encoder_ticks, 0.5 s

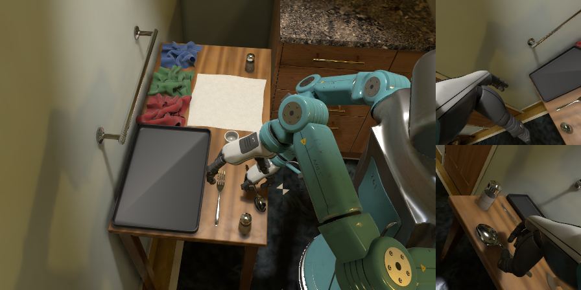R joints 36 46 -50 135 18 -85 56, 435 -174 24, 0 0 -100, 99 13 0, 9, tips 17 30 107, 18 65 108, 6 43 74. L joints 129 9 -80 85 79 -97 74, 535 -12 393, 0 0 -100, -100 0 0, 96, tips 15 12 123, 21 -106 124, 4 -106 125. Torso joints 206. Base. Camera 635 428 1107, -7 -59 -81, -99 12 0
2453,2574,1483,3580,2250,1080,2685,9,17,30,107,18,65,108,6,43,74,3520,2154,1138,3017,2947,940,2894,96,15,12,123,21,-106,124,4,-106,125,206,0,0,2048

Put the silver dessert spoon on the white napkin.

2435,2566,1470,3555,2220,1108,2686,10,17,30,107,18,65,108,6,43,75,3520,2154,1138,3017,2947,940,2894,96,15,12,123,21,-106,124,4,-106,125,206,0,0,2048
